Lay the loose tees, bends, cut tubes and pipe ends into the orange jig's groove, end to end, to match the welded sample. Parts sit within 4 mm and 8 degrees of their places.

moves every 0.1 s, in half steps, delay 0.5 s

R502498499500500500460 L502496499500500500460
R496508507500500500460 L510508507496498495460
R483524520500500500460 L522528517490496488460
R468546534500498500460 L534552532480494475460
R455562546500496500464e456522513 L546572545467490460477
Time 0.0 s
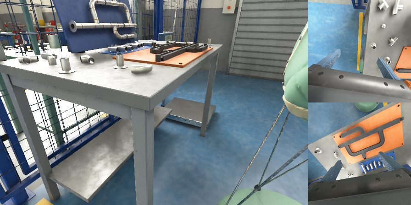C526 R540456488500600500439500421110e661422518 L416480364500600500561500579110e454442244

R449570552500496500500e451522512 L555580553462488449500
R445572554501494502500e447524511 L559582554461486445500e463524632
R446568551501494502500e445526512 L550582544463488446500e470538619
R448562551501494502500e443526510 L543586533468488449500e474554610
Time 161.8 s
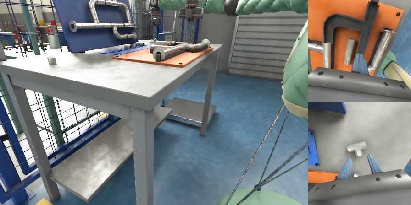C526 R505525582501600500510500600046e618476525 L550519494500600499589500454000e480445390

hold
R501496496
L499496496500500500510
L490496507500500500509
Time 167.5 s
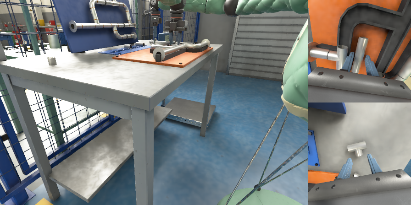C526 R505525582501600500510500600046e619476525 L532533498500600500588500452034e475454387

L501498498
hold
hold
L501476498
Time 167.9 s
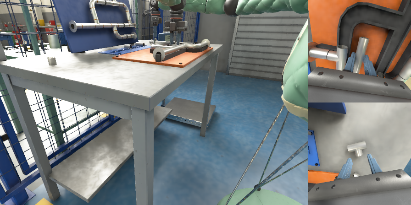C526 R505525582501600500510500600046e619476525 L531533498500600500588500452025e474454386

L503454497
L521438492
L540436488e518476513
L564452483500498500500e525480520
L576476482e529492527
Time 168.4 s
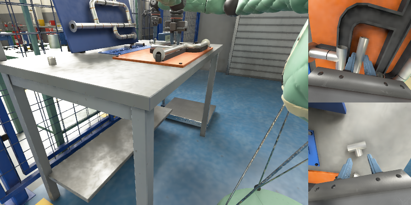C526 R505525582501600500510500600046e619476525 L532533498500600500588500452024e474454387

L570496482
L552500487
L529500492
L509498495
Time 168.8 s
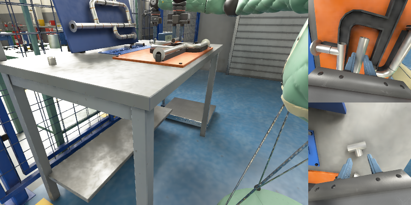C526 R505525582501600500510500600046e619476525 L536522497500600500588500452024e476449387

hold
hold
L501510498
L501524498
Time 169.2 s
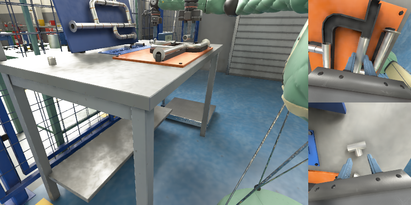C526 R505525582500600500510500600046e619476525 L550520494500600500588500453024e480446390

L498530494
L495528489
L495524489e499522504
L498516492
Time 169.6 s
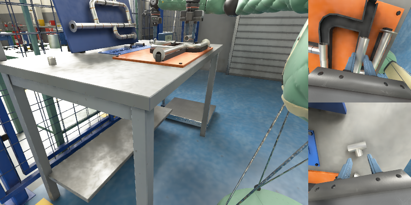C526 R505525582501600500510500600046e619476525 L551521494500600500588500453024e480446391

L501506496
hold
hold
L499498498500500500510
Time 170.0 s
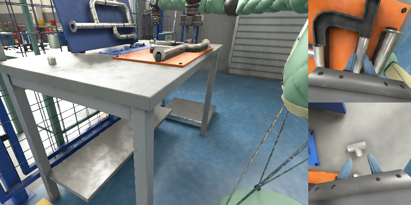C526 R505525582501600500510500600046e619476525 L550528493500600500588500453024e479450391

hold
hold
hold
R501498496 L501492498
R498508494 L501470498
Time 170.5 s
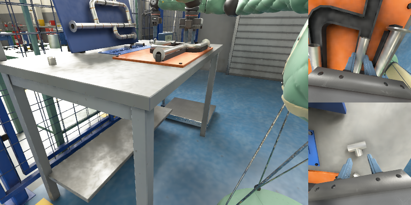C526 R505525582501600500510500600046e619476525 L550529493500600500588500453024e479451391

R496522495500498500500 L501444496
R497534497 L497416488e502466493
R499536496 L491402478500500500525e495458483
R501528496 L482398459e482456466
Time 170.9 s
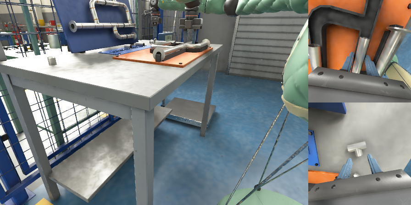C526 R505525582501600500510500600046e619477525 L550530493500600500588500453034e479451391

R501516496500500500460 L473416437e468468453
R501504498500500500460 L462438419e455478440
R499498498502500499460 L457458408e448484430
R499496498502500499475 L454478401
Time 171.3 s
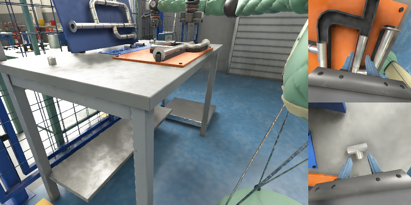C526 R504531582501600500509500600046e618479525 L550517492500600500588500453034e478442387

L456488398
L453496395e444508416
L453498395e447506411
L453498397e451508410
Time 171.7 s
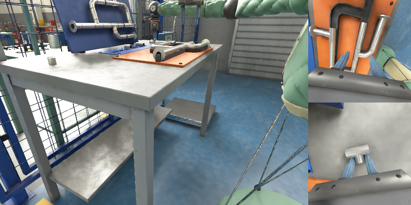C526 R504535582501600500509500600025e618481525 L545502481500600500588500453059e472435377

R501492498 L455498396e455514409
R501470498 L453500397e458514406
R503444495500494500500 L453500395
R510420483501472502500 L453498395
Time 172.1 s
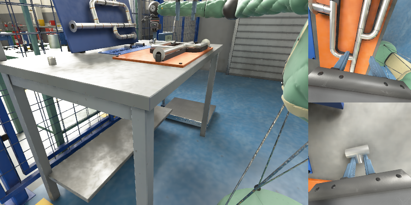C526 R504535582501600500509500600025e618481525 L534499457500600501588500453059e458433353

R520414469500448500500 L455498394e470516396
R531424458498432501500 L455498396
R539444447498428499500 L453496397
R543466442498428499500 L454498399
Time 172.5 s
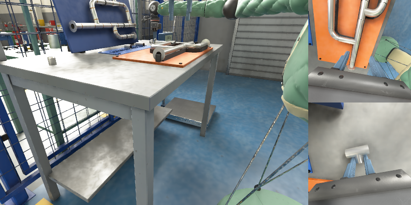C526 R504534582501600500509499600025e618480525 L527500438500600500588500453059e452433337

R544474437498426499500 L452498399e489524382
R547484434498426501500 L454500399e494524381
R549490434500426500500 L454498399e500526377
R551496433499426498500 L453500397e507528375
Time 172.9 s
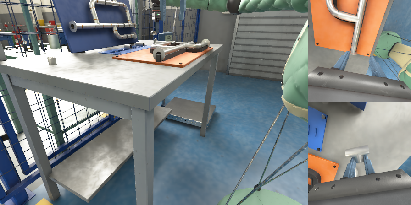C526 R509516575500600501470499595025e628473527 L516499414500600500588500453059e445436307

R549498434498428499500 L453500397
R547498432498428499500 L453506397
R549498432498426499500 L457510402
R549498432498426499500 L464518421
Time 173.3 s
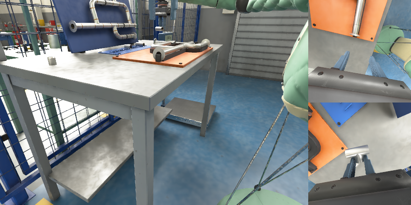C526 R519512562500600501425500566025e642473528 L507500393500600500588500453059e444440280

R549498434498426499500e545500497 L476524445
R547500434498426499500 L488518472
R551500433498424499500
R550502435500426500500
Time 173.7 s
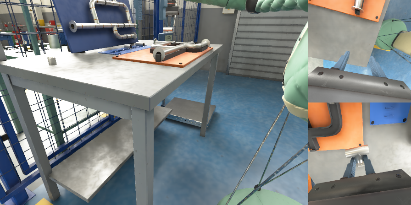C526 R529512549500600501402500519025e655474528 L498501371500600500588500453059e449448252

R549504434500426500500
R551512431498426499500
R549520434498430499500
R539530447499450498500
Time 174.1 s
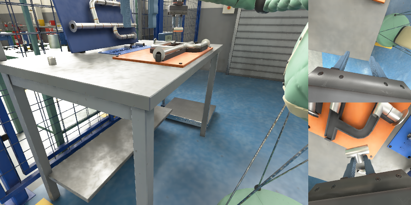C526 R539512537501600501404501472025e664473528 L493505361500600500588500453059e452453242

R527536463500472500500e515504496
R513524482498488501500e506500498
R505506494e496504501 Le499494502
hold
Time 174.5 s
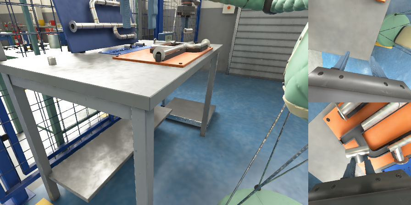C526 R549514524500600501432501426025e674475526 L493505361500600500588500453059e452453242

hold
hold
hold
R499510498
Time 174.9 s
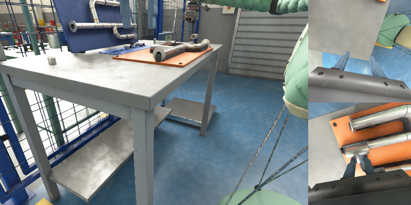C526 R555520516500600500453500412025e681476525 L493505361500600500588500453059e452453242

R498526501
R497532497
R496528493
R497522490
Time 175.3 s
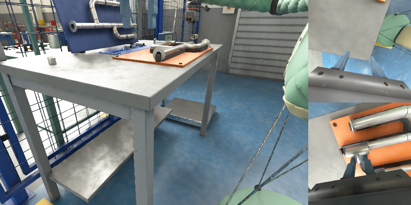C526 R556520516500600500453500412025e681476525 L493505361500600500588500453059e453452242

R498518494
R499506496
hold
hold
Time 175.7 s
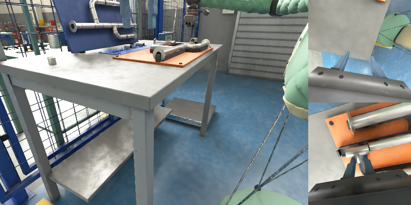C526 R555527515500600500453500412025e680478525 L493505362500600500588500453059e453452242

hold
R501500498500500500510
hold
hold
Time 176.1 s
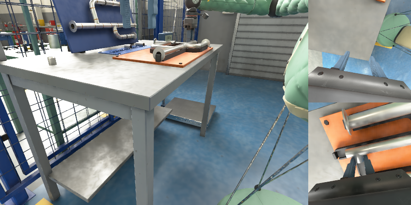C526 R554529515500600500453500412025e680479525 L493505361500600500588500453059e453452242

hold
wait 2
R500482500
R500460500
R487438500
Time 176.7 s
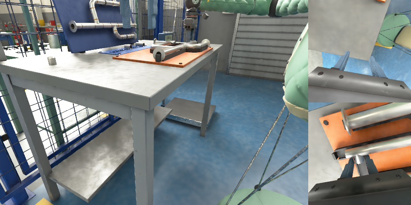C526 R554530515501600500453500412035e680479525 L493505361500600500588500453059e453452242

R464426504
R434432511e418482518
R411452516e397484519
R401476516e388492516
R395486518e385500513
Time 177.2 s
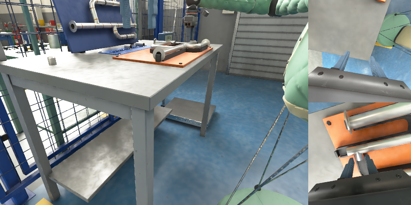C526 R554523515500600500453500412035e679477525 L493505361500600500588500453059e453452242

R394490521e381500507
R395496520e384502503
R395498520e385502498
R397498519e388502493
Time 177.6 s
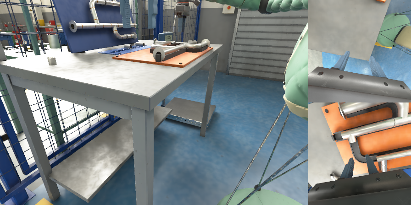C526 R537513518501600500453500412035e661474528 L493505361500600500588500453059e453452242

R398502521502500501500e389502491
R398508521
R402520520
R406536519
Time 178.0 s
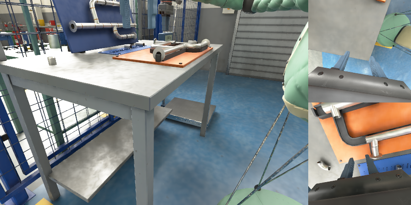C526 R514512522501600499453500412035e639474528 L493505361500600500588500453059e453452242

R425548515
R459552508
R485542504
R499520504
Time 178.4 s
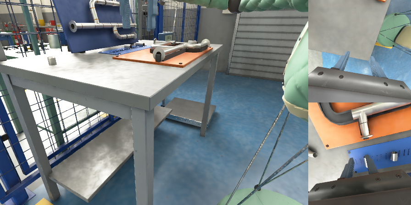C526 R492515526501600500453500412035e618474525 L493505361500600500588500453059e453452242

R502502501
hold
hold
hold
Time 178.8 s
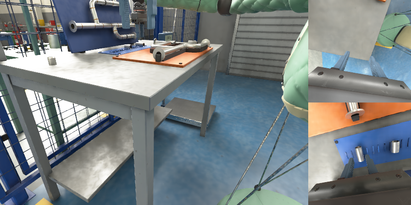C526 R481524528501600500453500412035e607477522 L493505361500600500588500453059e453452242

hold
R503498503
hold
hold
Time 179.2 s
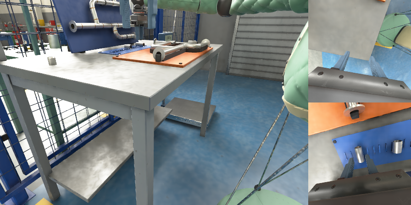C526 R480526528501600500453501412035e607478522 L493505361500600500588500453059e453452242

hold
R503510497
R505524494
R505532496
R504532499
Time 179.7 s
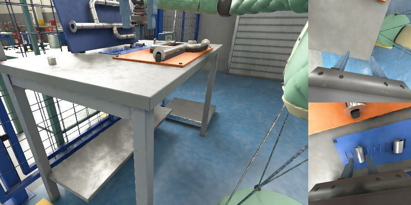C526 R481526528501600500453500412035e607478522 L493505361500600500588500453059e453452242

R504524499
R502514499
R502504499
hold
R502498501500500500465
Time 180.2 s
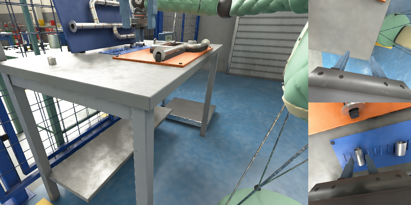C526 R481531528501600500453500412035e608481522 L493505361500600500588500453059e453452242

hold
hold
hold
hold
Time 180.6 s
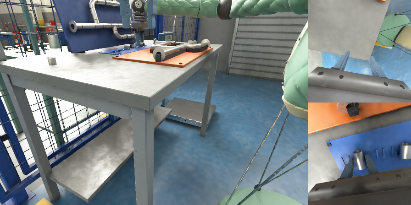C526 R481534528501600500453501412035e608482522 L493505361500600500588500453059e453452242

hold
R502470499
R506442498
R520416496
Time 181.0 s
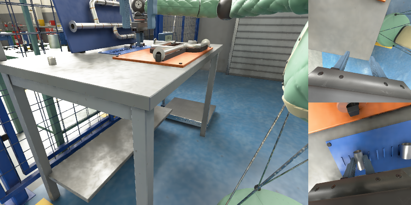C526 R481534528501600500453501412024e608482522 L493505361500600500588500453059e453452242

R541410492
R569424488
R592448486
R606472486
R611484482e594498514
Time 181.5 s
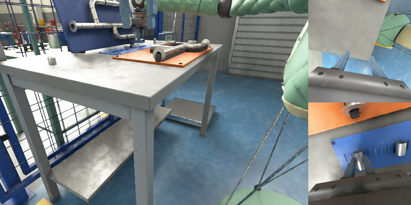C526 R482527528501600500453501412024e608480522 L493505361500600500588500453059e453452242

R613492482
R613496482
R611500482
R611502482
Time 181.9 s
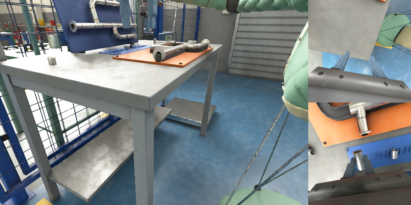C526 R497513526500600501453501412024e620474526 L493505361500600500588500453059e453452242

R610512483
R605522482
R582534487e570510490
R550538492e544508493
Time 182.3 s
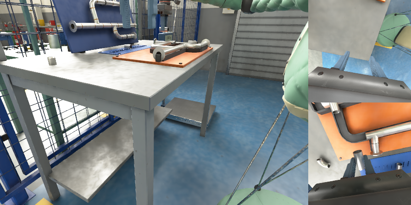C526 R520512523500600501453501412024e642474528 L493505361500600500588500453059e453452242

R524526495
hold
hold
hold
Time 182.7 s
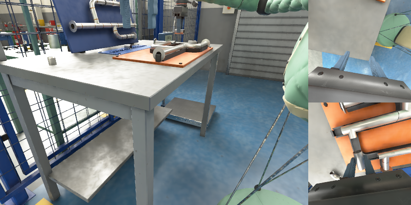C526 R544517520500600501453501412024e669476527 L494505361500600500588500453059e453452242

hold
hold
R499496498
R499496496
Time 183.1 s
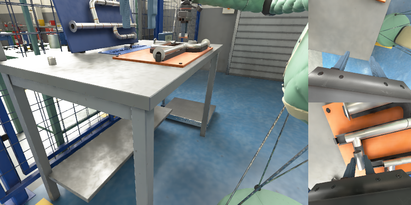C526 R546520519501600500453500412024e672476527 L493505362500600500588500453059e453452242

R499496496
hold
hold
R501512498
R501528498
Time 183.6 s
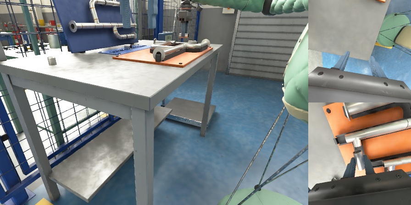C526 R547520519501600500453500412024e672476527 L493505361500600500588500453059e453452242

R505534496
R509532495
R509524495
R505516496
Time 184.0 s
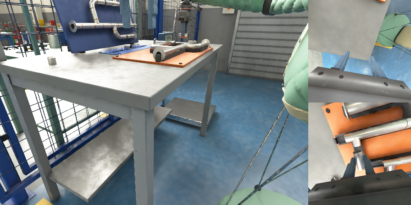C526 R546520519501600500453500412024e672476527 L493505361500600500588500453059e453452242

hold
R501502498
hold
hold
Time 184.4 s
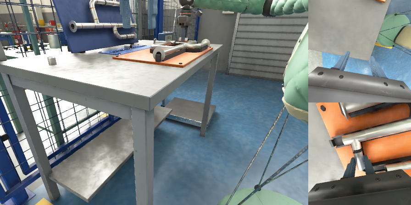C526 R547527519501600500453500412024e673479526 L493505361500600500588500453059e453452242

hold
hold
R499498498500500500510
hold
hold
